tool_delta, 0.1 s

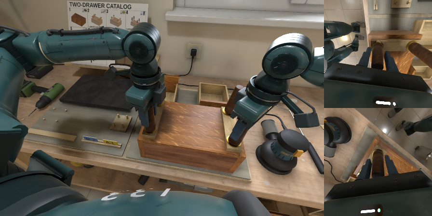R 210 327 241, 0 100 0, -79 0 -61, 39. L -37 325 289, 0 100 -1, 41 1 91, 39. Base. Head 26 45. Camera 539, 0 71 71, 100 0 0

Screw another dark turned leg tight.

R500500500500500511461 L500500500500500511461 B500500500
